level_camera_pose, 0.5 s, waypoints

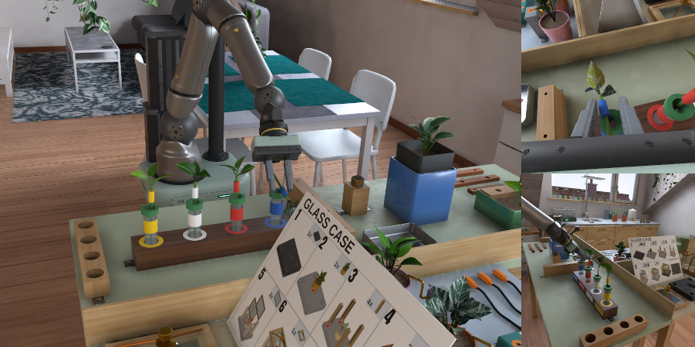R 69 558 1185, 14 70 -70, -98 0 -20, 30. Camera 711, 2 41 91, 100 -4 0
R517640546514570430402500480030

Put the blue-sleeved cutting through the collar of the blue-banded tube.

R518642544514570430402500480030
